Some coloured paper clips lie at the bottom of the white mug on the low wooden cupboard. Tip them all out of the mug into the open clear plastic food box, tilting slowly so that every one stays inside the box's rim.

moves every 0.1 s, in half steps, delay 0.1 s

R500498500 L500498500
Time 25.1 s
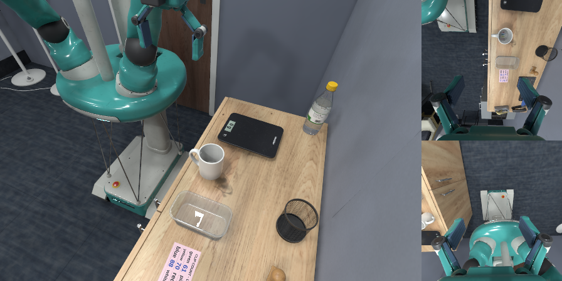C549 R378568354500600500407500538096e357528419 L485553349500600500592500462096e472516416

L508512503503494502500
L517532507507484508500
L526552509512476511500
L532562511513472512500
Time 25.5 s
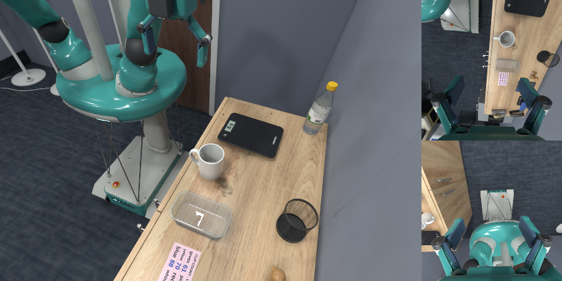C549 R378568353500600501407500538096e357528419 L487558350496600504595505469096e473517416

L533566509515470513500
L532564511515468513500
L530562510516468512500
L528560509516468512500
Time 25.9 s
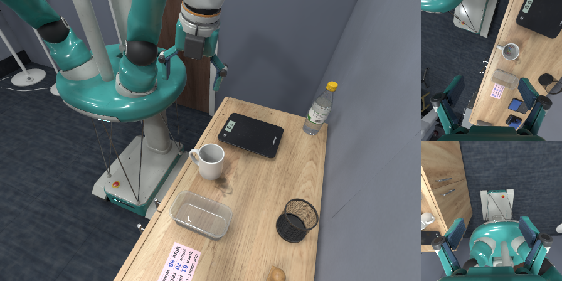C549 R378568353500600500407500538096e357528419 L494573352484598513598517494096e476519412

L527558507515468513500
L526556509515470513500
L524554511515470513500
L523554509515468513500
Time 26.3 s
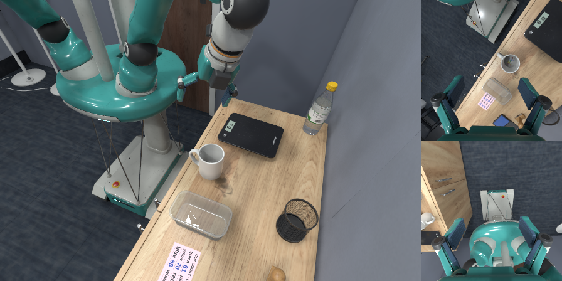C549 R378568353500600500407500538096e357528419 L500586354470593519594527520096e481523405

L522552507515468513500
L522548507515468513500
L521546505516470512500
L518546506516470512500
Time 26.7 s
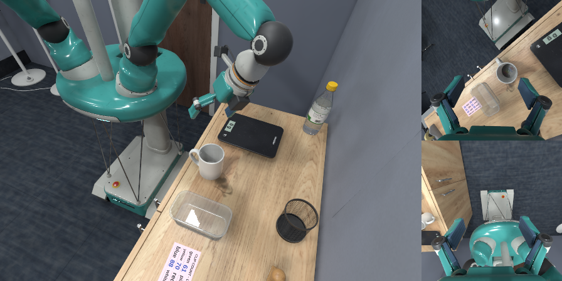C549 R378568353500600500407500538096e357528419 L505598355455587520583532545096e488530400

L516544505515468513500
L516542505515468513500
L515540506515468513500
L514538505513468512500
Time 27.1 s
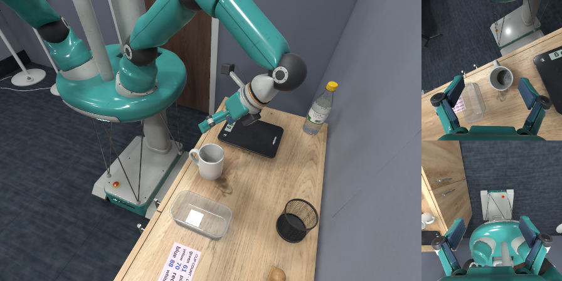C549 R378568353500600500407500538096e357528419 L509608356442579518566533567096e495538396

L512536504513468512500
L512534504515470513500
L510532503515470513500
L509532502515468513500
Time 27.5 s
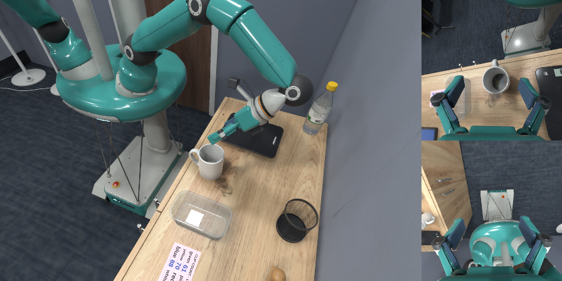C549 R378568353500600500407500538096e357528419 L511615357432572512547531583096e502546395

L509530502515468513500
L509526502515468513500
L506524502515468513500
L504524501515468513500
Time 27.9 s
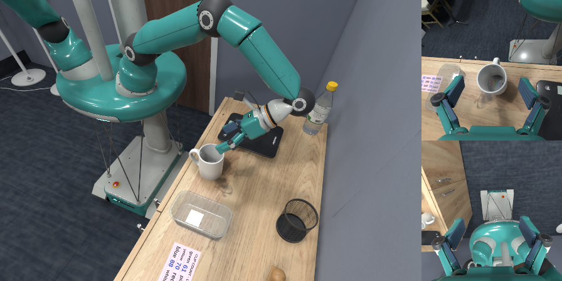C549 R378568353500600500407500538096e357528419 L513623357422563501519523595096e507553395

L503522500515468513500
L503518500515468513500
L502518501515468513500
L500516500515468513500
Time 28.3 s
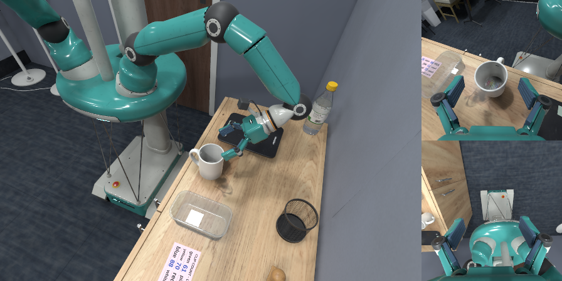C549 R378568353500600501407500538096e357528419 L514628357417555488493512599096e511557397

L498512499513472512500
L500510497512476511500
L500506500507482508500
L500502500
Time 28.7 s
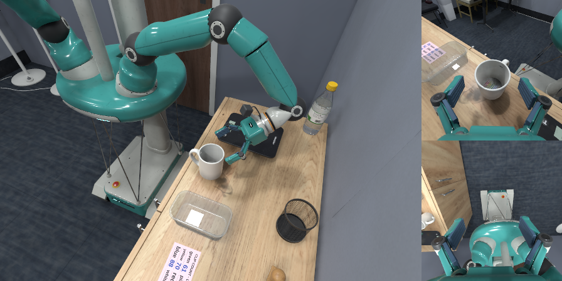C549 R378568353500600501407500538096e357528419 L514631356416549476473500596096e513559399

hold
hold
hold
hold
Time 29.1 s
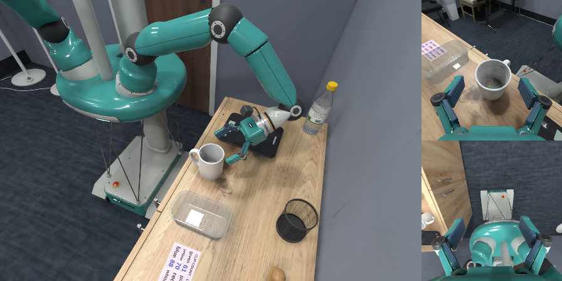C549 R378568353500600501407500538096e357528419 L514632356416549475471500596096e513559399

hold
L500494503
hold
hold
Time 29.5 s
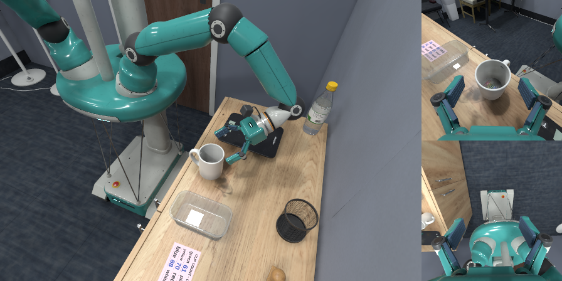C549 R378568353500600501407500538096e357528419 L514631356416549475471500596096e513558399

L497502500500500503500
L487520498497500510500
L475538497494500518500
L469546495492500524500
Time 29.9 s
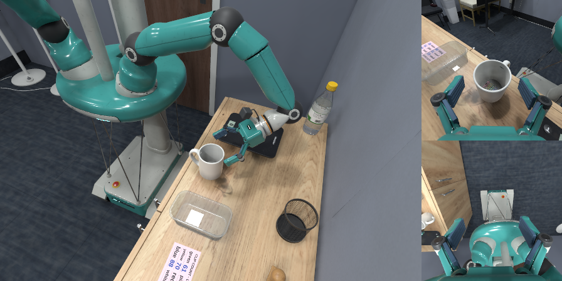C549 R378568354500600500407500538096e357528419 L512633356415546474471500596096e514560399

L470544493493500522500
L475532494497500515500
L480518497
L488508499
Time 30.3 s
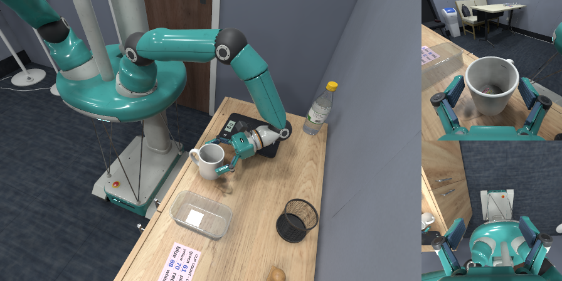C549 R378568353500600500407500538096e357528419 L506643355409531473472500596096e517572396

L496500499
hold
L500498500500500500460
L502498501500500500460
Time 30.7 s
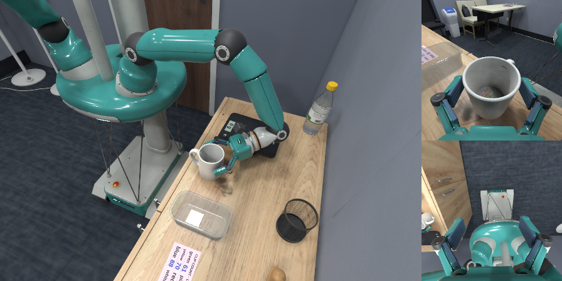C549 R378568353500600500407500538096e357528419 L504644355409531473471500596096e517572396

L502498501500500500460
hold
L500496500500500500460
L500498500500500500460
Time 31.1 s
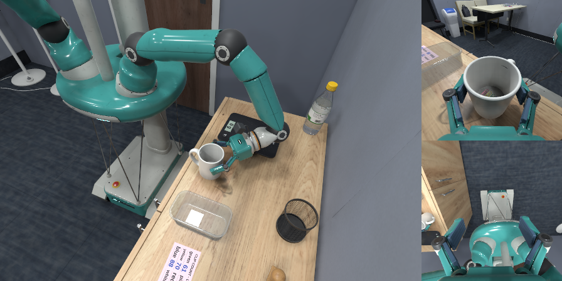C549 R378568353500600500407500538096e357528419 L505644355409531473471500596078e517572396

L500498500498500499490
L500498500498500499490
L500498500500500500490
hold
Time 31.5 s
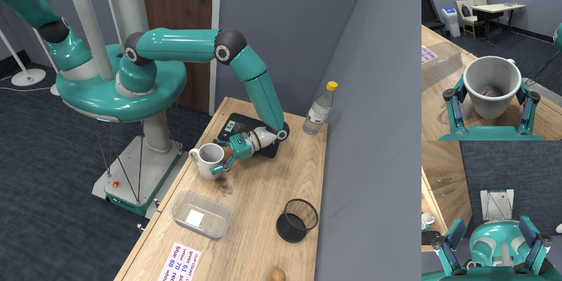C549 R378568354500600500407500538096e357528419 L505644355409531473471500596078e517572396

hold
hold
hold
L500480500
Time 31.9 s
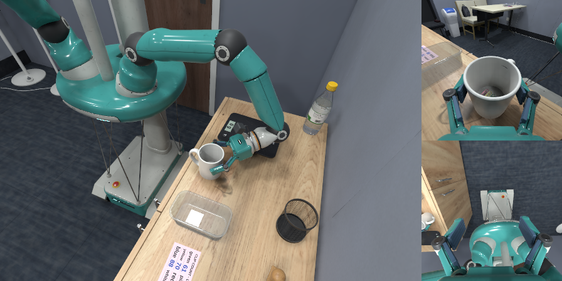C549 R378568354500600500407500538096e357528419 L505644355409531473472499596078e517572396

L500460500
L500438500
L498426499
L499432494
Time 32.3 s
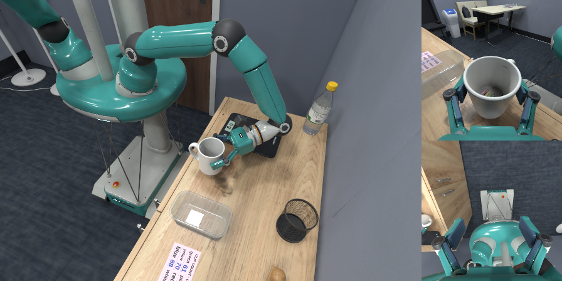C549 R378568353500600501407500538096e357528419 L505635354409531473471500596078e516566397

L500448493
L501470496
hold
hold
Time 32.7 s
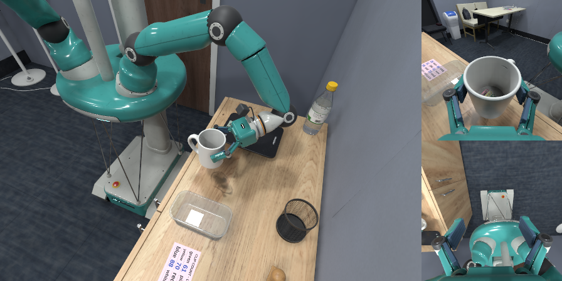C549 R378568353500600501407500538096e357528419 L505626353409531473472500596078e513559398

hold
L493496490508494506500
L485494479517486510500
L480494473522482514500
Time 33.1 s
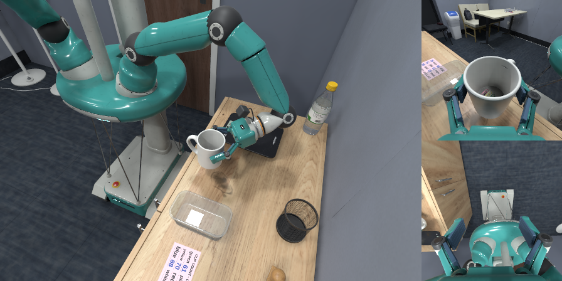C549 R378568353500600500407500538096e357528419 L503626351409529471468494595078e513559397

L480494470525482516500
L480496470525482516500
L480496470525482516500
L480494470525482516500
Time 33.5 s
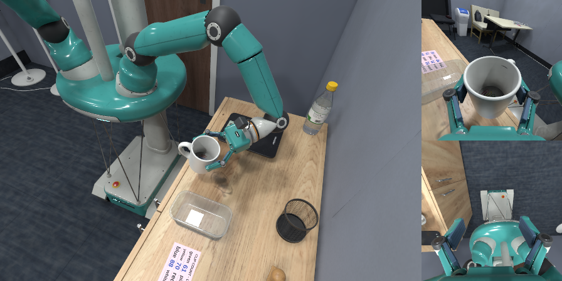C549 R378568353500600501407500538096e357528419 L499625345410525464458473587078e511559395

L480494470525482516500
L481496469527480515500
L480496470527480515500
L480496470525482516500
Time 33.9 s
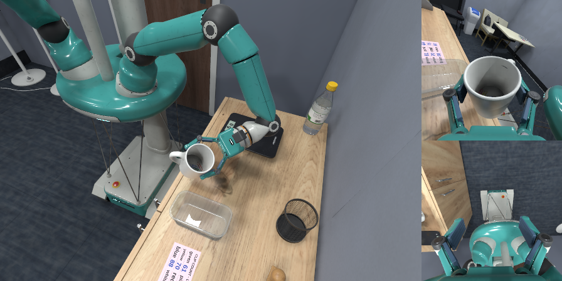C549 R378568353500600501407500538096e357528419 L495625339413523457452454574078e510557394

L481496471525482516500
L481498471525482516500
L483498473525480516500
L482498474525480516500
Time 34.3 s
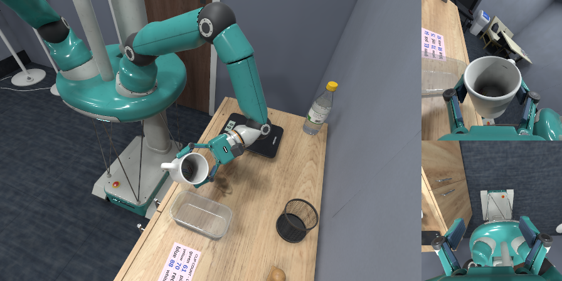C549 R378568353500600501407500538096e357528419 L490625331417521448449432554078e507556392

L483498475525482516500
L485498477525482516500
L487498478525482516500
L487498481525482516500
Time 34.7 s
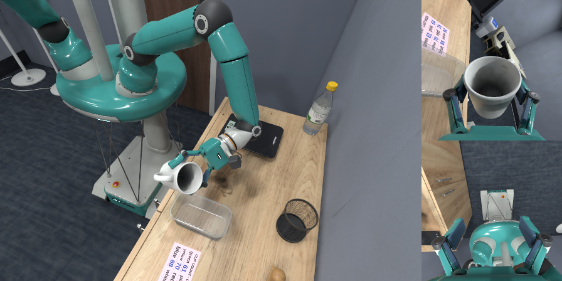C549 R378568353500600501407500538096e357528419 L486626325422522441453418531078e505554391

L486500482525482516500
L487502483525482516500
L491502486527482515500
L492500487527482515500
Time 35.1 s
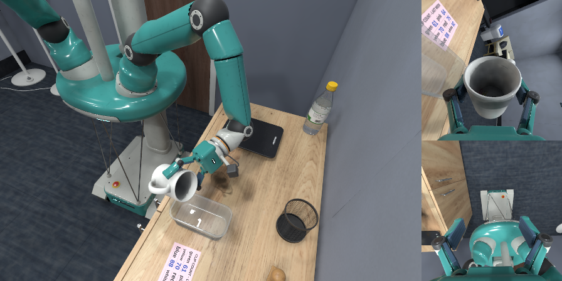C549 R378568353500600501407500538096e357528419 L484627321428525435461408508078e503551390

R500496503 L493500490525482516500
L496502492522484514500
L496502495519486511500
L498498499510492507500
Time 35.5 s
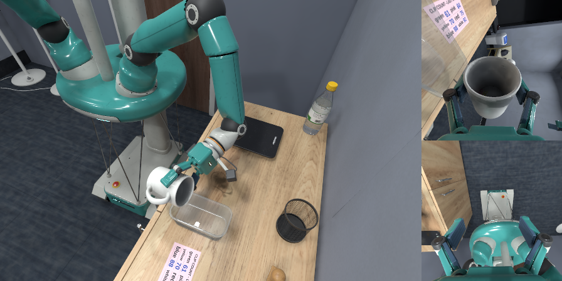C549 R378568353500600501407500538096e357528419 L482628318434530431471405486078e501549390

hold
hold
L500498500
L500498500502500501500
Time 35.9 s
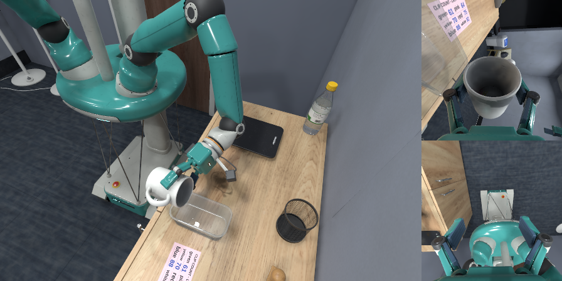C549 R378568354500600501407500538096e357528419 L482628318435531431473405483078e500548390

L501496498507498508500
L504494498511494513500
L505494496512494514500
L505496496514494515500
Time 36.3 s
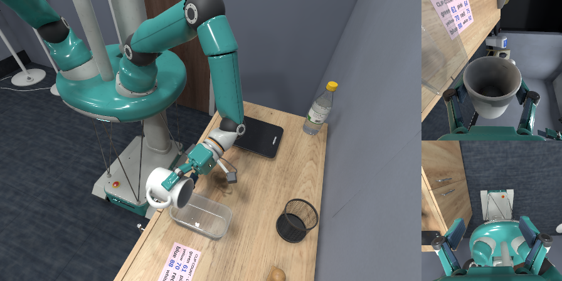C549 R378568354500600501407500538096e357528419 L483628318435531431480405477078e500548389

L505496496514494515500
L505496496514492515500
L505494496514492515500
L505496496512494514500
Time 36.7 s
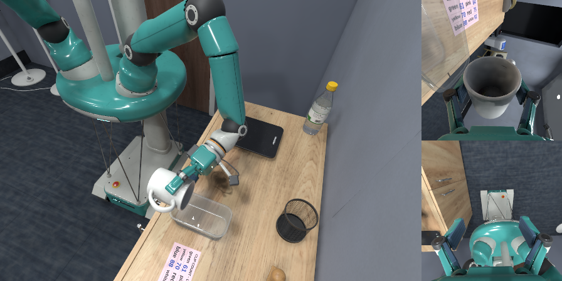C549 R378568353500600501407500538096e357528419 L484628316435531431492406466078e501549389

L505496496512494514500
L505496496514494515500
L505496496514494515500
L505498496514494515500
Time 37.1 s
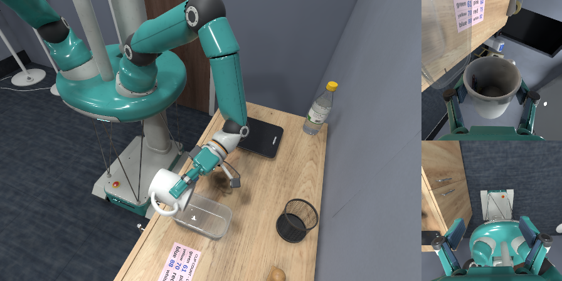C549 R378568354500600501407500538096e357528419 L485628315435531431504410456078e501550389

L507498498514494515500
L507498498514494515500
L507498498512492514500
L508498496512492514500
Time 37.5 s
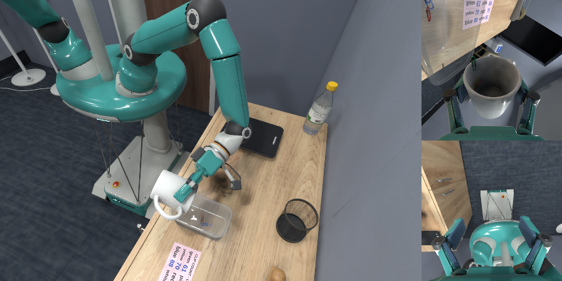C549 R378568354500600501407500538096e357528419 L486628314435531431516416448078e501551388

L508500496514494515500
L507500498514494515500
L507498498511494513500
L504498498508496509500
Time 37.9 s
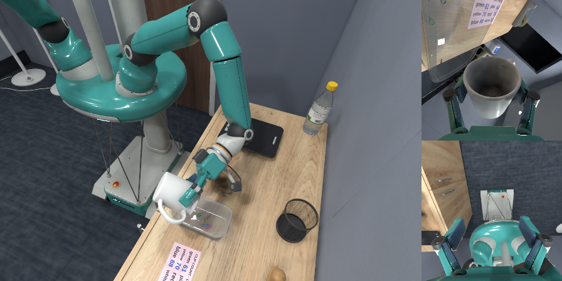C549 R378568353500600501407500538096e357528419 L488629313435531431527424441078e502552388

L503498500505498506500
hold
hold
hold
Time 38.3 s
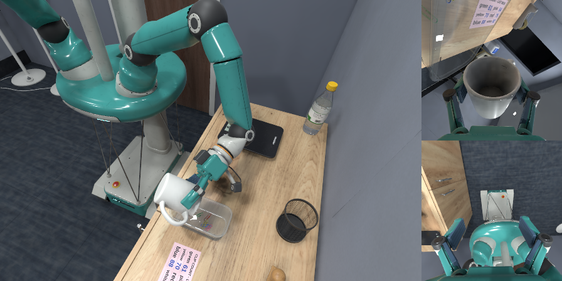C549 R378568353500600501407500538096e357528419 L488629313435531431531427439078e502553388

L500494503492506491500
L501492506485512484500
L502492507480516480500
L503492510477518478500
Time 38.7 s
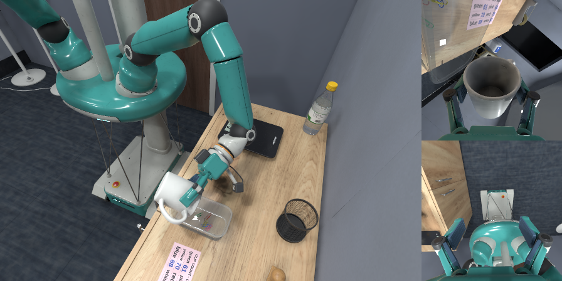C549 R378568353500600501407500538096e357528419 L488629313434531432523422442078e502553388

L505492514477520478500
L505492516475520479500
L507492518475518479500
L509492522475518479500
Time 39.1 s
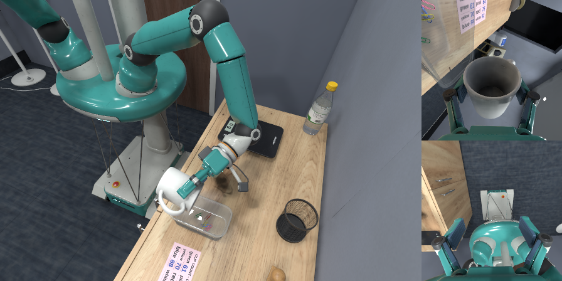C549 R378568354500600501407500538096e357528419 L489628316429531437499410457078e503553388

L508492523475518479500
L509492524474518481500
L511492526474518481500
L510496527474518481500
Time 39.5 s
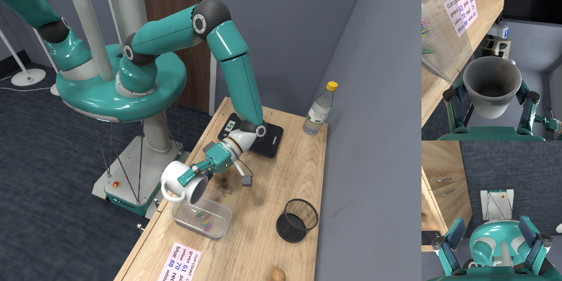C549 R378568354500600501407500538096e357528419 L491627321425531441479405477078e504553390

L510496527474520481500
L511496528474520481500
L513496529473518483500
L512496531473518483500
